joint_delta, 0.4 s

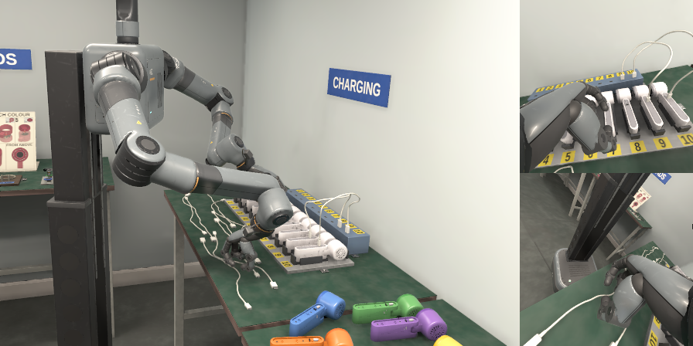R joints 22 56 -45 95 93 -84 -106, 403 -257 53, 0 -1 -100, -71 71 0, 9, tips 17 29 108, 26 64 109, 6 44 75, -13 41 67. L joints 49 50 -94 119 3 -75 146, 489 53 139, 22 -36 -91, -84 -55 2, 15, tips 17 -24 107, 26 -68 109, 6 -44 74, -13 -41 66. Torso joints 795. Base. Camera 439 -1431 627, 1 97 -25, 100 1 5

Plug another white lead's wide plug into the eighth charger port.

R513451472471470512504499t500501500i500499500m500500500r500500500 L500500500500500500500501t501501500i500500500m500500500r500500500 B500500500
